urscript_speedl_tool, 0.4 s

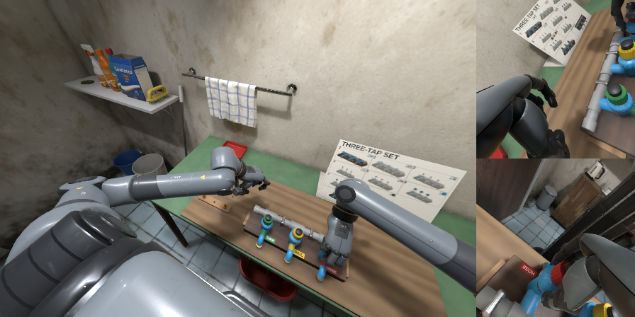R 304 582 166, -1 100 2, -42 1 -91, 37, tips 17 19 124, 26 74 125, 6 73 124, -14 43 57. L 59 522 359, 0 100 1, -90 0 -43, 22, tips 17 -20 108, 26 -73 109, 6 -44 75, -13 -40 66. Base. Camera 701, 0 70 72, 100 0 0

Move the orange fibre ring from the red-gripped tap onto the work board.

speedl(in_tool([-0.002, -0.001, -0.072, 0.00, 0.00, 0.00]), a=5) # right
rq_move(198) # right
set_thumb([0.002, 0.026, -0.006]) # right
set_index([-0.001, -0.014, -0.001]) # right
set_middle([0.000, -0.015, -0.005]) # right
set_ring([0.000, 0.000, 0.000]) # right
speedl(in_tool([0.000, 0.000, 0.000, 0.00, 0.00, 0.00]), a=5) # left
rq_move(197) # left
set_thumb([0.000, 0.000, 0.000]) # left
set_index([0.000, 0.000, 0.000]) # left
set_middle([0.000, 0.000, 0.000]) # left
set_ring([0.000, 0.000, 0.000]) # left
set_base([0.000, 0.000, 0.000])
